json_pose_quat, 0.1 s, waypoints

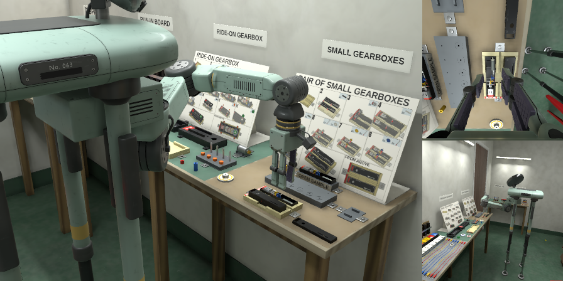R 581 -138 84, 0 0 -100, -100 0 0, 35. Base. Camera -261 -836 628, 59 71 -37, 77 -64 -1
{"arm": {"position": [0.581, -0.138, 0.084], "rotation": [0.001, -0.707, 0.707, 0.001], "gripper": 0.035}, "base": [0.000, 0.000, 0.000]}

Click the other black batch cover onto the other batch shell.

{"arm": {"position": [0.554, -0.229, 0.083], "rotation": [-0.002, -0.709, 0.705, 0.003]}, "base": [0.000, 0.001, 0.000]}
